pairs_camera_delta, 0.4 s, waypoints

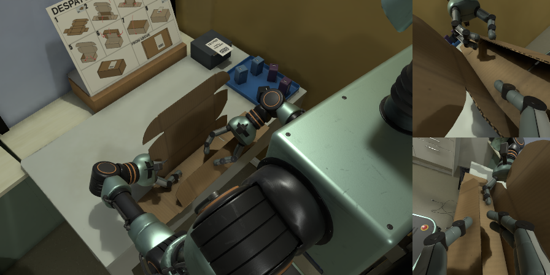R 20 51 1052, -76 64 13, -64 -77 6, 27, tips 0 -24 147, 12 18 146, -12 22 148. L -93 76 1059, 71 -13 70, 19 98 -2, 47, tips 0 31 145, 12 -33 146, -12 -33 146. Base. Camera 926, 3 -60 -80

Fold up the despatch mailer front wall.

R: position x=+34 y=-10 z=+1 rotation rx=+3.6 ry=+5.5 rz=-0.5 grip=+27 thumb thumb_x=+0 thumb_y=-19 thumb_z=+0 index index_x=+0 index_y=+10 index_z=+0 middle middle_x=+0 middle_y=+5 middle_z=-2 | L: position x=+1 y=+10 z=+8 rotation rx=-0.1 ry=-0.6 rz=+0.3 grip=+26 thumb thumb_x=+0 thumb_y=+26 thumb_z=+1 index index_x=+0 index_y=-1 index_z=+0 middle middle_x=+0 middle_y=+0 middle_z=-1 | base forward=-1 left=+0 turn_left=+0.0
